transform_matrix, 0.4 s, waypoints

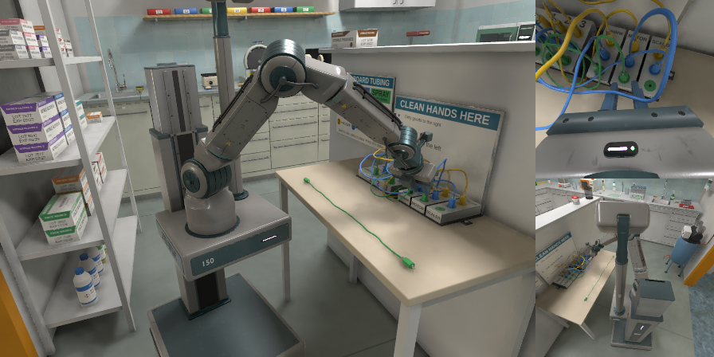R 383 534 789, -8 64 -77, 99 14 1, 24. Base. Camera 884 -295 1193, -79 48 -37, 53 84 -5
matrix: -0.112 0.991 -0.079 0.383 0.759 0.137 0.637 0.534 0.642 0.012 -0.767 0.789; gripper: 0.024
base: 0.000 0.000 0.000

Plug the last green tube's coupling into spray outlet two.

matrix: 0.079 0.997 0.022 0.379 0.864 -0.079 0.497 0.473 0.497 -0.020 -0.867 0.833
